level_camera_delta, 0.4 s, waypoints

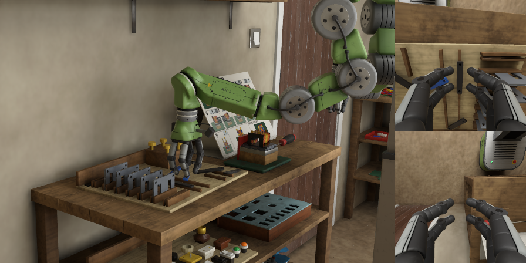R 569 400 2199, 0 100 0, -59 0 -81, 22, tips 18 -19 146, 18 19 147, -18 19 147, -18 -19 146. L -23 469 1546, 0 100 0, -55 0 -83, 24, tips 18 20 147, 18 -20 147, -18 -20 146, -18 20 146. Base. Camera 536, 0 22 97, 100 -2 0

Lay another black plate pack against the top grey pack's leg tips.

R500500500t500500500i500500500m500500500r500500500 L498535501501500499501i500500499m500499500r500500500 B500500500
